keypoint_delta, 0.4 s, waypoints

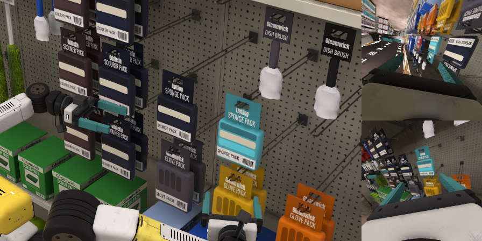R 158 935 1195, 7 7 100, 100 3 -7, 110. L -170 936 1575, 93 7 -35, 35 2 94, 110. Camera 2274, 2 51 86, 100 -3 0

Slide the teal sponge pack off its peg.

R503501507510499499490499501 L504505500489493469509492526
